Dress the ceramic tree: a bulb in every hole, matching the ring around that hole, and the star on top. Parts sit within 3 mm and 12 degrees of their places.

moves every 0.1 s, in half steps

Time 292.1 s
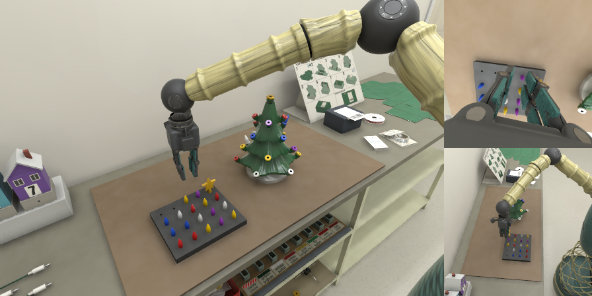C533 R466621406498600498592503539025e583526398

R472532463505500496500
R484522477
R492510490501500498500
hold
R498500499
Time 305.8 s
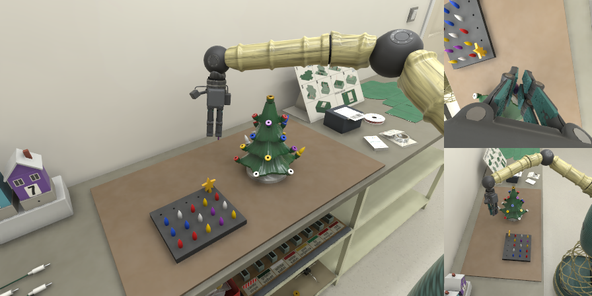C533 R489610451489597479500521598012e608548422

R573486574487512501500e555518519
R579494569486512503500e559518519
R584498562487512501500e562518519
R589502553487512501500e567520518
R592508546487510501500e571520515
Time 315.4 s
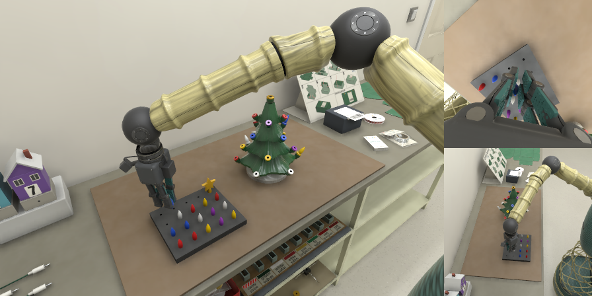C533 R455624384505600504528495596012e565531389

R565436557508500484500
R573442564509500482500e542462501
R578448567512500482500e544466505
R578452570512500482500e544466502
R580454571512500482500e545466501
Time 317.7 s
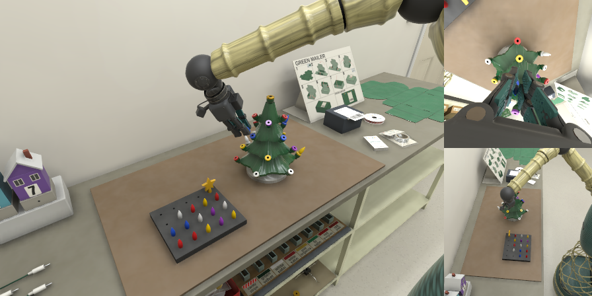C533 R510600429542587528520462590012e597511392

R508506498
R507508500
R506510502
R505510503
R505510503
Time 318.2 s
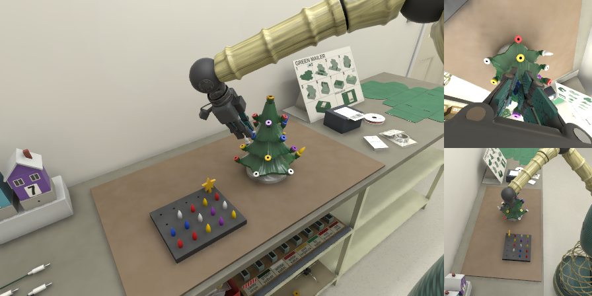C533 R512602430542587528520462590012e598511392

R505510503
R503508502
R502504501
hold
hold
R500502500500500500513
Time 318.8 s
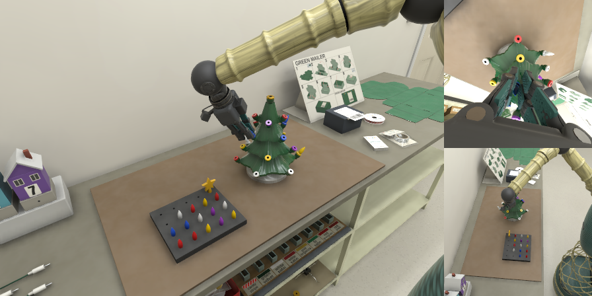C533 R512604430542587528520462590012e598511393

hold
hold
hold
R499494497
R493484493
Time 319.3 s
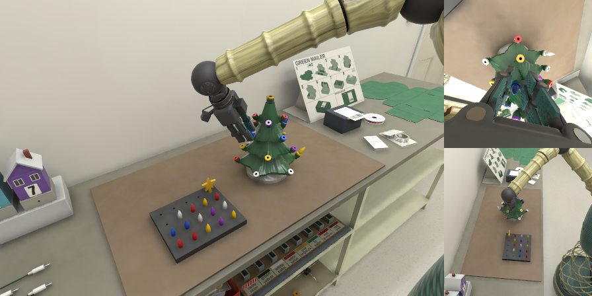C533 R512604430542587528520462590025e598511393

R482472488499500502500e494496494
R466462475498502503500e488498492
R452464464497504508500
R436476451494504513500
R424492441492504516500e466508490
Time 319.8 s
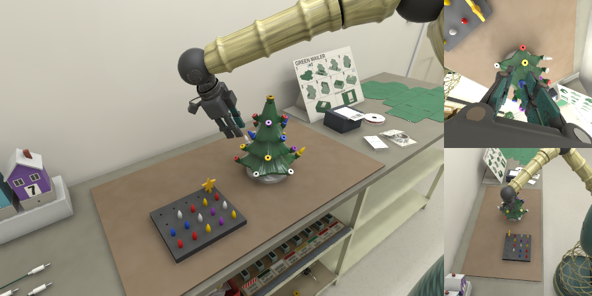C533 R502596423537590524524465591025e594510390

R418514435490506520500e463518498
R417532434489508521500e461522501
R418544432490508522500e460526503
R419552430490508522500e461528505
R423558431489508521500e462532506
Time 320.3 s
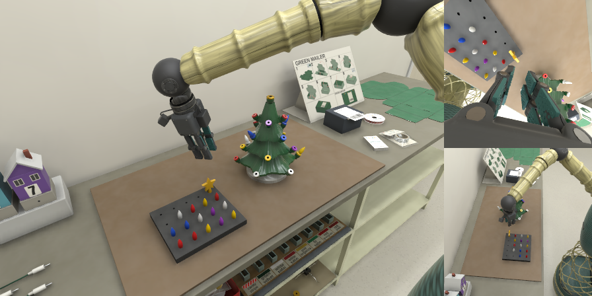C533 R482602407523596515534477591025e583516389

R427562433489508521500e464534508
R428568434487508523500
R433568437486506522500
R446560448489506517500
R460548462491506513500e480528509
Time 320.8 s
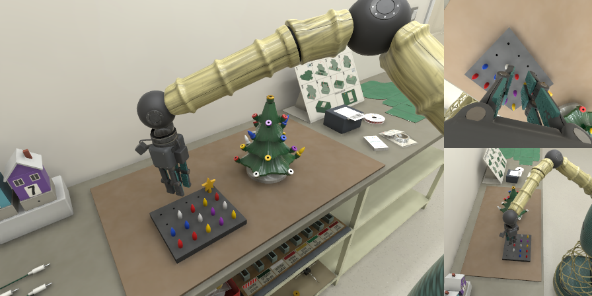C533 R462620388505600503543495590025e572525390

R476532475493504510500e492522512
R489520488e496514509
R496508495499500504500
hold
hold
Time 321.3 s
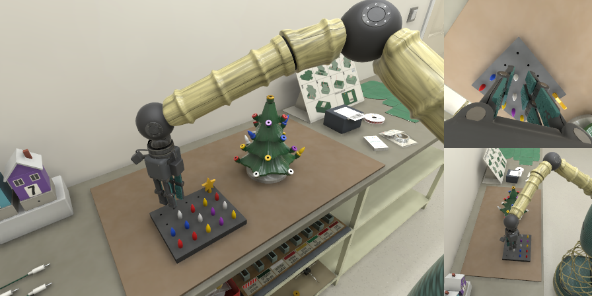C533 R458625385500600500545500589025e571528392

hold
hold
hold
R498526499
R498552499
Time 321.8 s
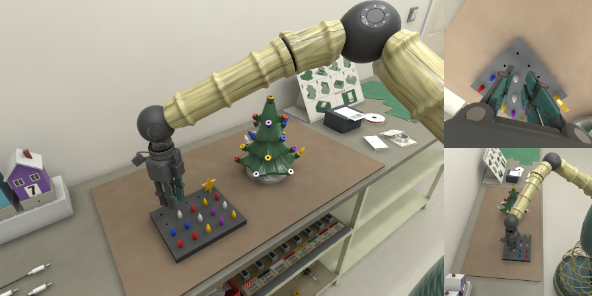C533 R458629385500600500545500589025e571528392

R498564499
R500556500e486526510
R503538499500500500500
R502520501
R500506500
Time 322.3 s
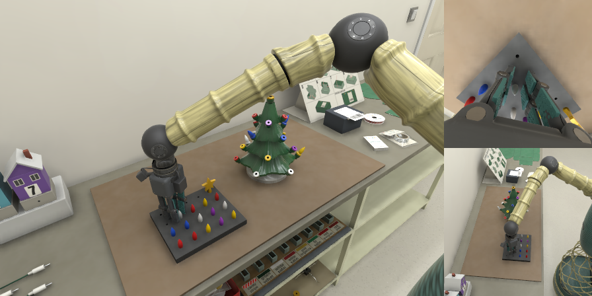C533 R458640385500600500545500589025e567534393

hold
R500500500500500500475
R500500500
hold
hold
hold
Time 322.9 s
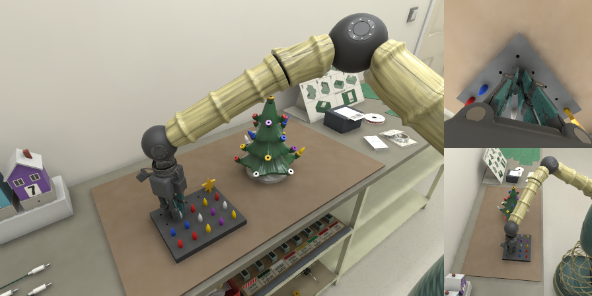C533 R458640385500600500545500589012e567534393

hold
R500484500
R502466501
R513448506504500498500
R527442510508500495500e525462488
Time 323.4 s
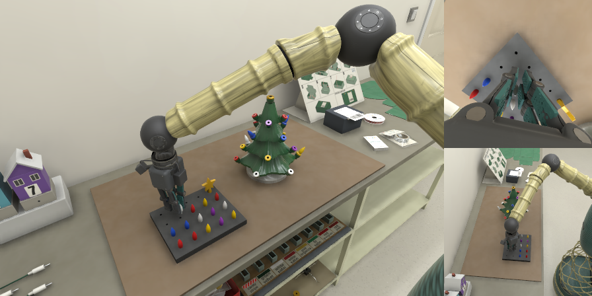C533 R460632386501600502545498589012e569530392

R543442518512500493500e535452487
R559448527515500491500e540446483
R574458536518500490500e546442480
R585472539519500489500e546446480
R588482541520500487500e546450480
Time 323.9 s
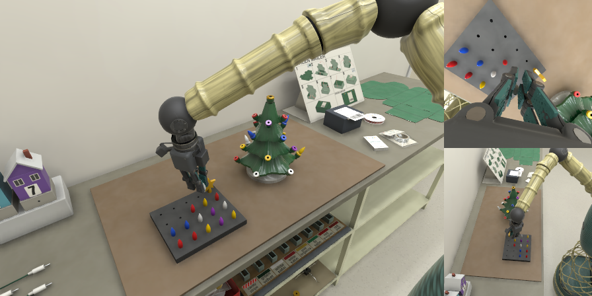C533 R478621394508598517544481588012e581516388

R590488545522500488500e545454479
R590494545522500488500e542458480
R592498546522500488500e538460479
R589508546520500487500e530466479
R584514547520500487500e523474479
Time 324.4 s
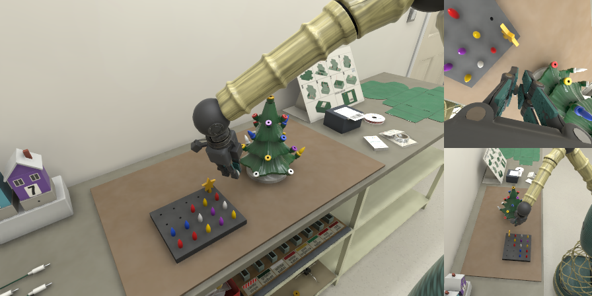C533 R502621406518592536541460582012e593504383

R569518540518502490500e514482483
R553516532514502493500e506488487
R534512522509500494500e500494493
R518508512505500496500e498498496
R507504504
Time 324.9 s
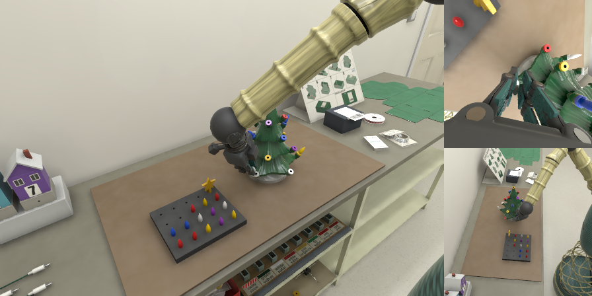C533 R513624413523587544539451578012e595501380

hold
R500500500
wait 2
R500502500
R504506501
R506508502
R506508502
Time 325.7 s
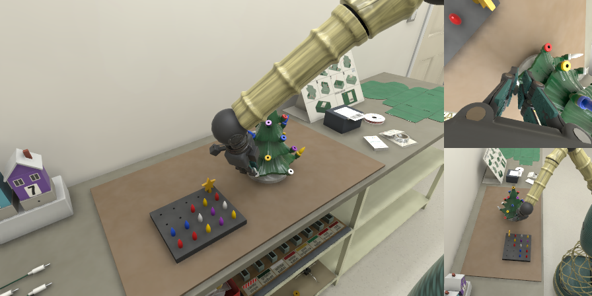C533 R513625413523587544539450578012e595502380

R505510503
R502510504
R501510506
R502510504
R502510504
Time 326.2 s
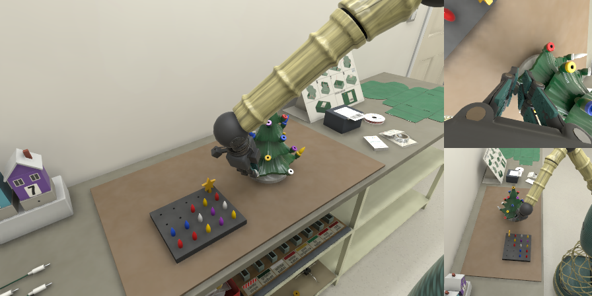C533 R514628414523587544539450578012e594503381

R502506504
hold
R500500500
hold
R500500500501500498513
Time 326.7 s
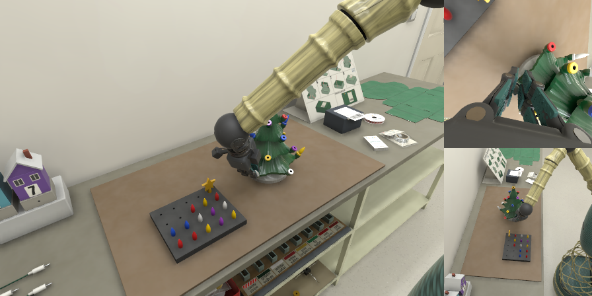C533 R515629415523587544539450578012e594503381

hold
hold
hold
hold
R496492495
R493478488e509492497
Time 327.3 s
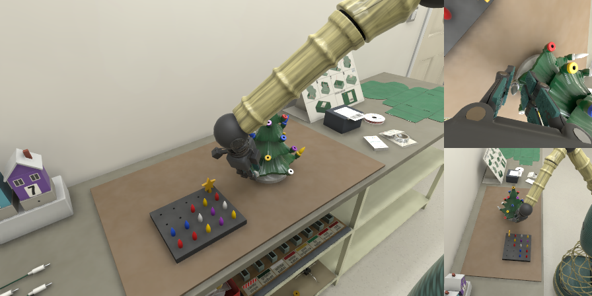C533 R514628414523587544539450578025e594503381

R484464477498500503500e513490494
R472456470492500505500e512490493
R455456463488500507500e504498501
R438464460483500508500e497510512
R424478460479500510500e485524523
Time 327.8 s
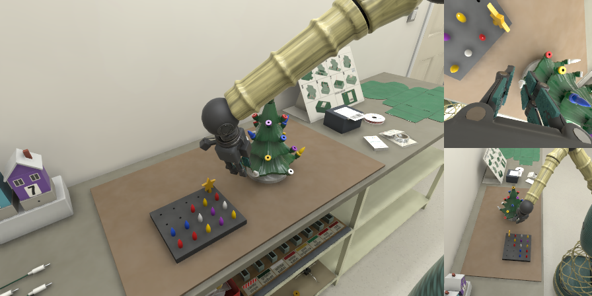C533 R505618406519591537541458581025e595502381

R415490461476500511500e476536530
R413502462475500512500e468544534
R410512463474500514500e465550535
R410520465474500514500e460554536
R414530468474500514500e459560538
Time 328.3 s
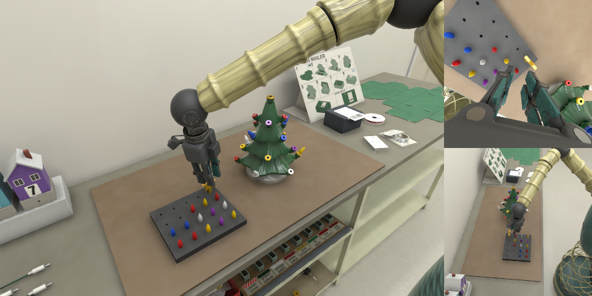C533 R482618396509598515544482588025e586513389

R423532471477500514500e462558533
R439530477482500512500e471550526
R459522483487500508500
R476516489492500505500
R489510495
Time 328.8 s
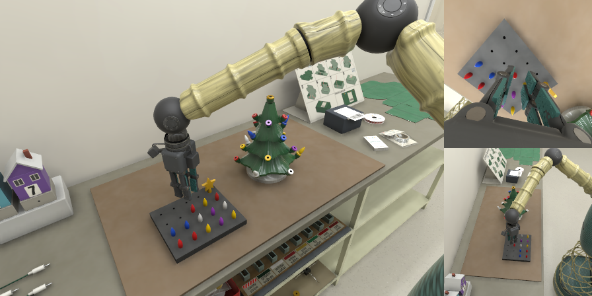C533 R467625391501600501545499589025e579525395

R497504498499500502500
hold
R500498500
hold
hold
hold
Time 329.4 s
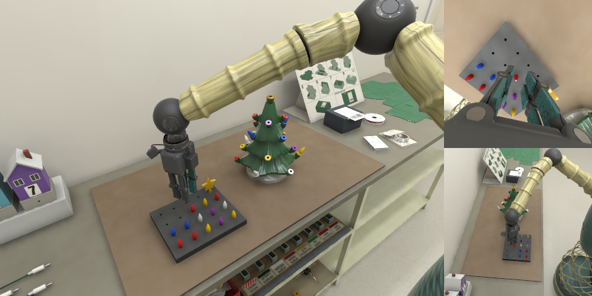C533 R467625390500600500545500589025e579525395

R500526500
R498550499
R498562499e485528512
R500556500
R503540499
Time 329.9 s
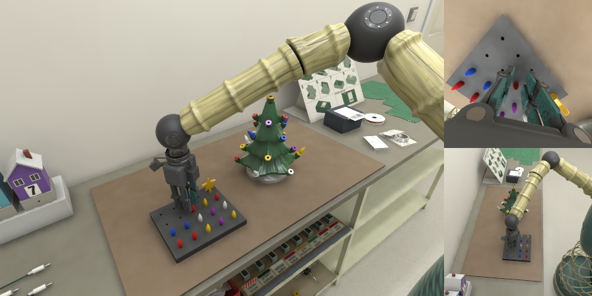C533 R467637390500600500545500589025e575530397

R501520498
hold
R500502500
R500500500500500500475
R500500500
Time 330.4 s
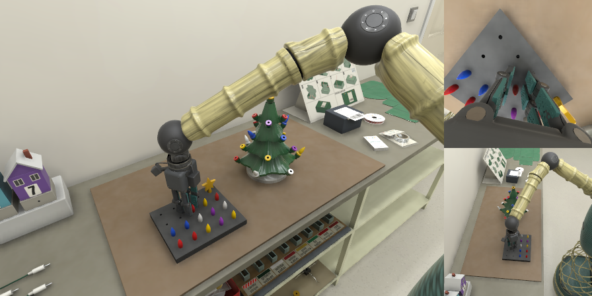C533 R467640390500600500545500589024e575531397

hold
hold
hold
hold
R500484500
R502466501
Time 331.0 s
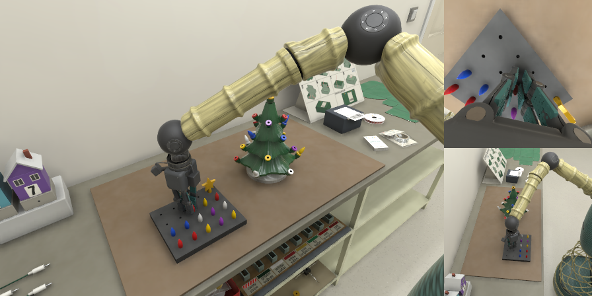C533 R467639390500600500545500589012e575530397

R505446508499500497500
R509434520500500493500e514484497
R516430537500500486500e511488498
R524436551500500481500e507490497
R531446566503500478500e503496499
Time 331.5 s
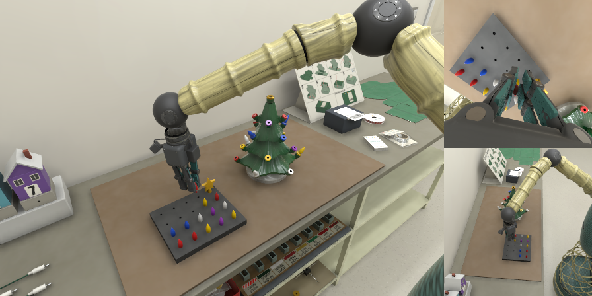C533 R470624396507600500545497589012e579526396

R538458577503500478500
R542476585502500475500
R543488588502500475500
R545502589502498475500e490526512
R548514588502498475500e489532517
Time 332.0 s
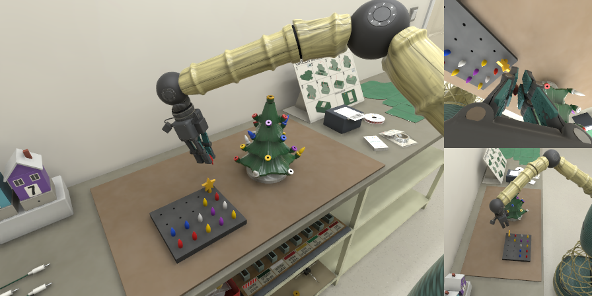C533 R482616420530595501542486589012e578529398

R550530585502500475500e486536517
R549538579504500476500e485536516
R541538562503500481500e487534513
R533532545503500485500e489526510
R522524529502498489500
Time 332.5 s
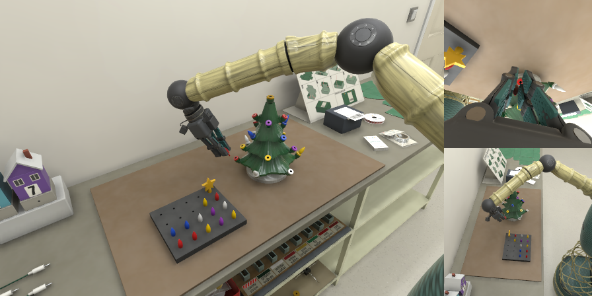C533 R493624439547588502539477589012e575538402

R513514516502498494500
R506508506
R502502501501500498500
hold
hold
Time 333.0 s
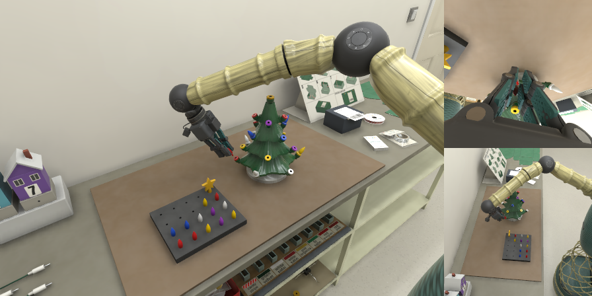C533 R495626441550587503538475589012e574539402

hold
hold
R503502499
R507504497499500497500
R509504494
R509506494499500497500
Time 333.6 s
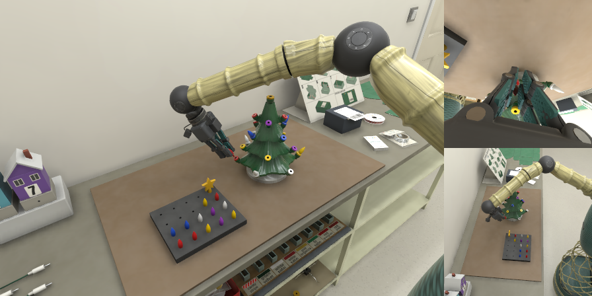C533 R496627440551586502538475589012e574539402

R508506498499502497500
R507508500
R504510501
R506510499
R506510499
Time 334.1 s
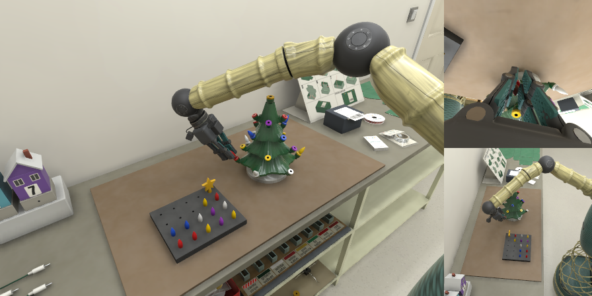C533 R498629440552585502538475589012e575539403

R507510500
hold
hold
R501500498500500500513
hold
